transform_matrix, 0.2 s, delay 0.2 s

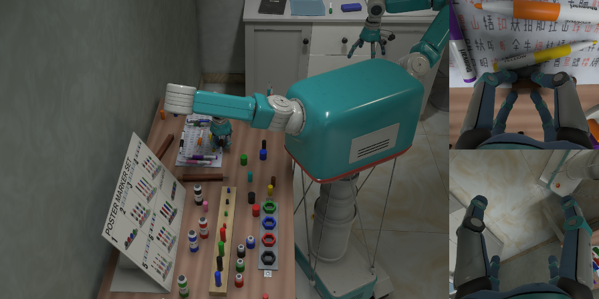R 341 -320 225, 0 0 -100, 31 95 0, 126, tips 0 -73 123, 72 0 123, 0 72 123, -72 0 123. L 318 364 23, 6 -4 -100, 96 29 5, 34, tips 0 23 123, 23 0 123, 0 -24 123, -23 0 123. Base. Camera -950 879 1259, 68 -28 -68, -41 -91 -4
right matrix: -0.951 0.309 0.004 0.341 0.309 0.951 0.001 -0.320 -0.004 0.002 -1.000 0.225; gripper: 0.126; thumb: 0.000 -0.073 0.123; index: 0.072 0.000 0.123; middle: 0.000 0.072 0.123; ring: -0.072 0.000 0.123
left matrix: -0.285 0.957 0.060 0.318 0.957 0.288 -0.039 0.364 -0.055 0.046 -0.997 0.023; gripper: 0.034; thumb: 0.000 0.023 0.123; index: 0.023 0.000 0.123; middle: 0.000 -0.024 0.123; ring: -0.023 0.000 0.123
base: 0.000 0.000 0.000

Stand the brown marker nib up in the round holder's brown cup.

left matrix: -0.285 0.956 0.062 0.318 0.957 0.288 -0.039 0.364 -0.055 0.048 -0.997 0.019; index: 0.024 0.000 0.123; ring: -0.023 0.000 0.122
